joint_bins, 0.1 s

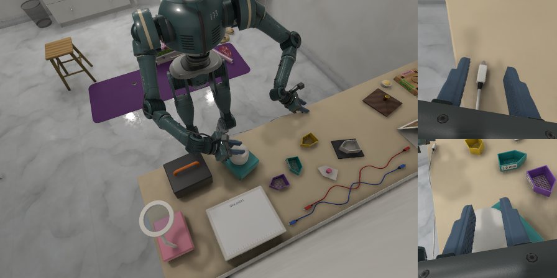R joints 46 13 -31 69 -98 73 -60, 574 -5 184, 10 85 -52, 99 -12 0, 30. L joints 23 53 -53 103 1 -102 -65, 417 448 57, 24 78 -58, 96 -29 0, 42. Torso joints 439. Base. Camera 935 -226 962, -49 13 -86, 34 94 -6

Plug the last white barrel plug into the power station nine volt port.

128 128 128 128 128 128 128 71 127 127 127 125 127 131 129 97 128 128 128 128
